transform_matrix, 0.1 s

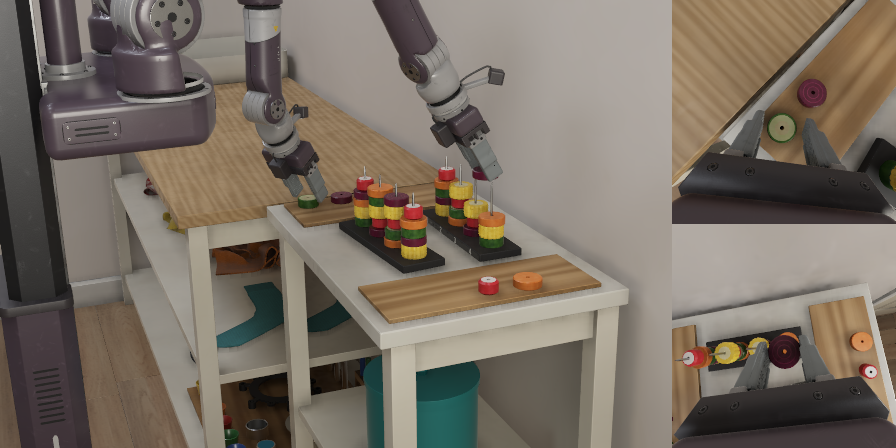R 600 -94 157, 50 1 -87, 1 -100 -1, 42. L 390 268 39, 42 28 -86, 55 -84 0, 54. Base. Camera -131 -1592 638, 28 90 -33, 95 -31 -4
right matrix: 0.867 0.014 0.498 0.600 0.009 -1.000 0.012 -0.094 0.498 -0.006 -0.867 0.157; gripper: 0.042
left matrix: 0.722 0.548 0.422 0.390 0.473 -0.837 0.276 0.268 0.504 0.001 -0.864 0.039; gripper: 0.054
base: 0.000 0.000 0.000

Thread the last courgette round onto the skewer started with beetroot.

right matrix: 0.866 0.013 0.500 0.612 0.008 -1.000 0.012 -0.094 0.500 -0.006 -0.866 0.151; gripper: 0.041
left matrix: 0.722 0.547 0.423 0.391 0.473 -0.837 0.275 0.268 0.505 0.002 -0.863 0.028
